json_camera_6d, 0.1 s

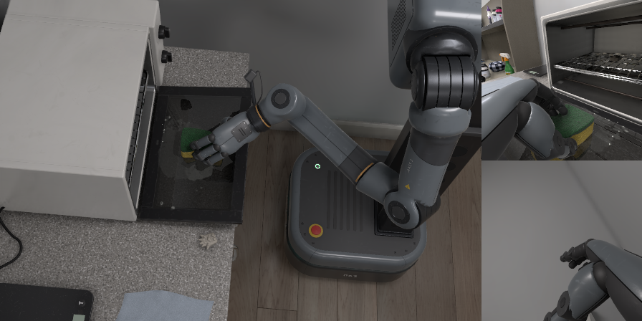R -75 -499 1268, -64 73 -23, -71 -68 -18, 96, tips 17 -13 122, 29 106 124, 6 107 125, -18 107 121. L -86 -47 1541, -61 16 78, 56 -61 56, 41, tips 17 -19 124, 26 -74 124, 6 -78 125, -15 -72 121. Camera 2312, 4 -43 -90
{"right": {"position": [-0.075, -0.499, 1.268], "rotation": [0.283, -0.046, -0.958, -0.710, -0.681, -0.177], "gripper": 0.096, "thumb": [0.017, -0.013, 0.122], "index": [0.029, 0.106, 0.124], "middle": [0.006, 0.107, 0.125], "ring": [-0.018, 0.107, 0.121]}, "left": {"position": [-0.086, -0.047, 1.541], "rotation": [-0.568, -0.773, -0.283, 0.557, -0.614, 0.559], "gripper": 0.041, "thumb": [0.017, -0.019, 0.124], "index": [0.026, -0.074, 0.124], "middle": [0.006, -0.078, 0.125], "ring": [-0.015, -0.072, 0.121]}}

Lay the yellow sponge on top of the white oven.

{"right": {"position": [-0.075, -0.499, 1.268], "rotation": [0.283, -0.046, -0.958, -0.710, -0.681, -0.177], "gripper": 0.096, "thumb": [0.017, -0.013, 0.122], "index": [0.029, 0.106, 0.124], "middle": [0.006, 0.107, 0.125], "ring": [-0.018, 0.107, 0.121]}, "left": {"position": [-0.085, -0.059, 1.548], "rotation": [-0.569, -0.772, -0.284, 0.558, -0.615, 0.557], "gripper": 0.027, "thumb": [0.017, -0.023, 0.123], "index": [0.026, -0.073, 0.124], "middle": [0.006, -0.073, 0.124], "ring": [-0.015, -0.070, 0.121]}}
